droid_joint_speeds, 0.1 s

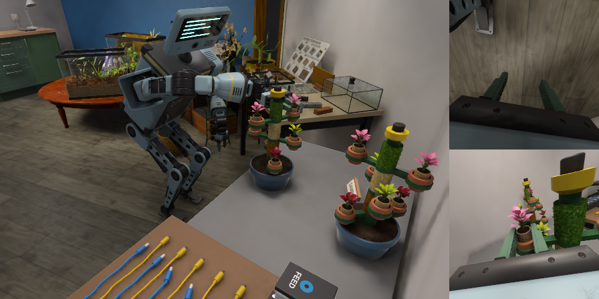R joints 145 16 -113 70 24 -76 -81, 815 -202 1002, 88 -47 -7, -47 -88 1, 28. L joints -1 51 -28 113 -162 54 -136, 151 346 373, 0 0 -100, 0 100 0, 64. Torso joints 235. Base. Camera 1098 -1123 1373, -46 73 -50, 85 52 -2

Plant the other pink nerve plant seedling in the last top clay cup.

[0.01, 0.00, 0.01, -0.01, 0.01, 0.00, -0.02, 0.50, 0.00, 0.00, 0.00, 0.00, 0.00, 0.00, 0.00, 0.42, 0.000, 0.000, 0.000, 0.00]
